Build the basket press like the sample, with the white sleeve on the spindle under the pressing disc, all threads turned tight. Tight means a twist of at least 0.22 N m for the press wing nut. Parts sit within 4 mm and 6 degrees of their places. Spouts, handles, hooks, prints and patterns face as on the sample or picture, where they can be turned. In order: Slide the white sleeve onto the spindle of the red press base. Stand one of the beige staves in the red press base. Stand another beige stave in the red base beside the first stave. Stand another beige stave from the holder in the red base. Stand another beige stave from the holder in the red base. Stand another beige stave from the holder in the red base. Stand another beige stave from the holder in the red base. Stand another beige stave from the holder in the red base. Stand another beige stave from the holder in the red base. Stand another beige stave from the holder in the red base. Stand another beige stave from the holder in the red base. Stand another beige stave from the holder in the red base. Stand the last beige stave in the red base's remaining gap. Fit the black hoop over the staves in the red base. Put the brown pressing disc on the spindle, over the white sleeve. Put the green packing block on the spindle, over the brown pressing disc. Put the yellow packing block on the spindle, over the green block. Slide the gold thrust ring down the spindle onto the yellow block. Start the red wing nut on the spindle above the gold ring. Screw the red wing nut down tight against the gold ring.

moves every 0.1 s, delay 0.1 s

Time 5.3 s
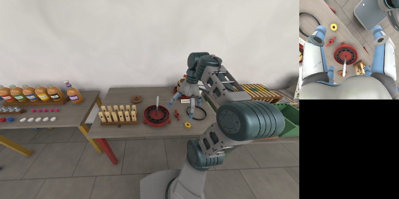C540 R554602360500600500401500490160t500407658i593500658m500593658r407500658e562550290 E494540

hold
R500497500
R500490500e500491500
R500482500e500482500
R500478500e500477500
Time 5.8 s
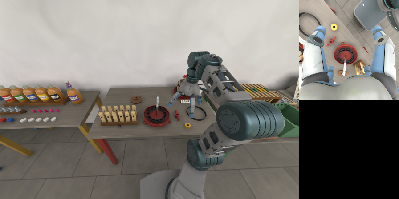C540 R554601360500600500401500490160t500407658i593500658m500593658r407500658e562550290 E494540

R500480500e500478500
R500486500e500483500
hold
hold
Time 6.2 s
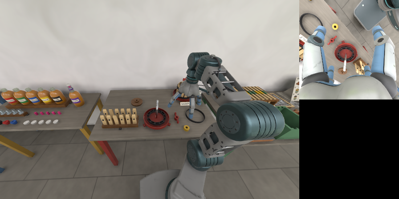C540 R554602360500600500401500490160t500407658i593500658m500593658r407500658e562550290 E494540

hold
hold
hold
B500500497
B500500490
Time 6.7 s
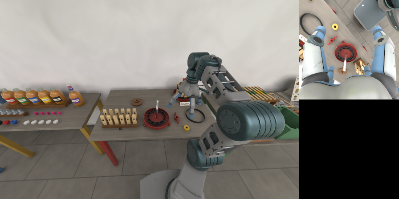C540 R554602360500600500401500490160t500407658i593500658m500593658r407500658e562550290 E494540

B499500480
B498500471
B498500462
R501500500 B498500455
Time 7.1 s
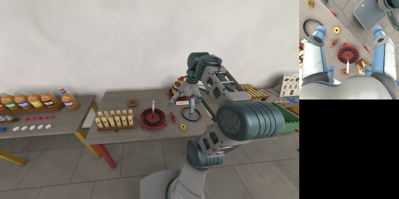C540 R554602360500600500401500490160t500407658i593500658m500593658r407500658e561550290 E494540

B498500448
B497500441
B497500435
B497500430
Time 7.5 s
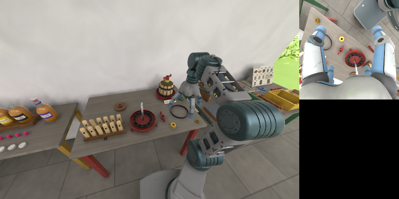C540 R554602360500600500401500490160t500407658i593500658m500593658r407500658e562550290 E494540

B496500426
R501499500 B496500423
R501499499 B496500420
B496500419
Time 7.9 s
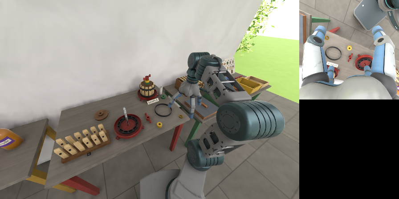C540 R554602360500600500401500490160t500407658i593500658m500593658r407500658e561550291 E494540

B496500419
B496500420
B497500421
B497500424
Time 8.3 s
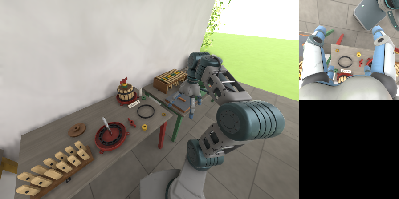C540 R554602360500600500401500490160t500407658i593500658m500593658r407500658e561550290 E494540

B496500429
B496500434
B497500440
B498500446
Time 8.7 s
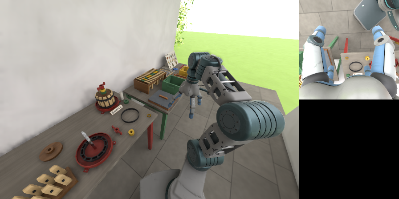C540 R554602360500600500401500490160t500407658i593500658m500593658r407500658e562550290 E494540

B498500454
R499500500 B498500461
B498500470
R499500500 B499500479
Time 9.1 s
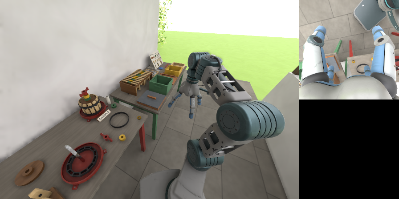C540 R554602360500600500401500490160t500407658i593500658m500593658r407500658e562550290 E494540

B499500488
R499500500 B501500497
B506500508
B514500520
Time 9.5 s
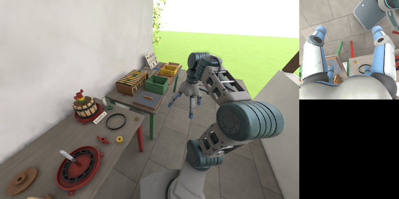C540 R554602360500600500401500490160t500407658i593500658m500593658r407500658e562550290 E494540

B524501533
R499500502 B532502544
R498500502 B540502553
B546503559
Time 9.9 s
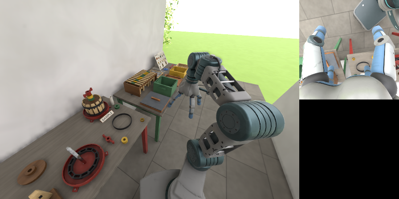C540 R554602360500600500401500490160t500407658i593500658m500593658r407500658e563550287 E494540

B551503567
B555504572
R499500500 B558504574
B559504575
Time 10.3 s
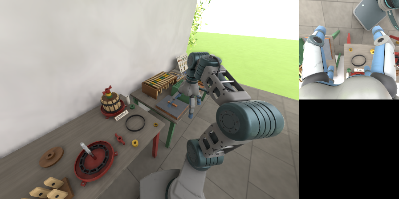C540 R553602360500600500401500490160t500407658i593500658m500593658r407500658e562550290 E494540

B559504574
B557504573
B553504569
B548504562
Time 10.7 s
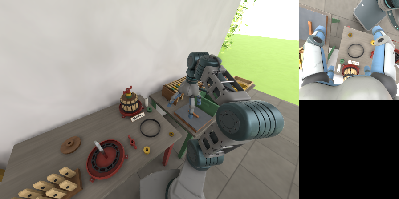C540 R553602360500600500401500490160t500407658i593500658m500593658r407500658e562550289 E494540

B543503553
B536502543
R501500499 B528502533
B519501523
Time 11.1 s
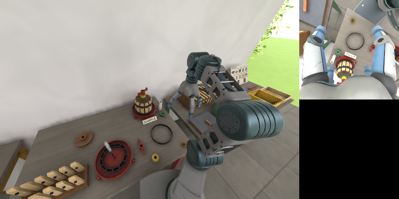C540 R554602360500600500401500490160t500407658i593500658m500593658r407500658e562550289 E494540

B510501511
R502499499
hold
hold
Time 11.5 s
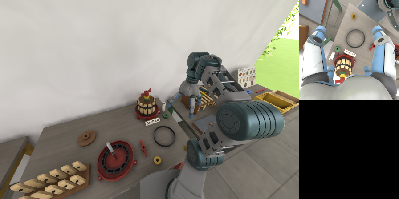C540 R554602360500600500401500490160t500407658i593500658m500593658r407500658e562550290 E494540

hold
hold
hold
hold
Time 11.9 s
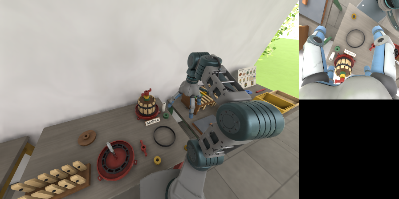C540 R554602360500600500401500490160t500407658i593500658m500593658r407500658e562550290 E494540

hold
B500500500 E502501
E518509
E547523
